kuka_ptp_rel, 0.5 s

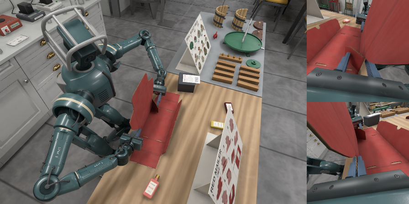R joints 36 82 -61 129 -36 33 -87, 327 -137 830, 13 93 -34, 99 -13 2, 2. L joints 93 60 -118 115 -14 36 -104, 366 77 827, -10 -93 -35, -99 12 -3, 46. Torso joints 250. Base. Camera 509 -668 1706, -12 65 -75, 98 19 0

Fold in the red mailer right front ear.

R: PTP_REL {A1 0.14, A2 0.13, A3 0.12, A4 0.03, A5 0.18, A6 0.15, A7 0.11}
R: GRIP(0.4)
L: PTP_REL {A1 10.89, A2 -1.75, A3 -3.94, A4 -8.79, A5 -3.93, A6 10.18, A7 10.11}
L: GRIP(55.8)
SET_torso({t1 -1.8})
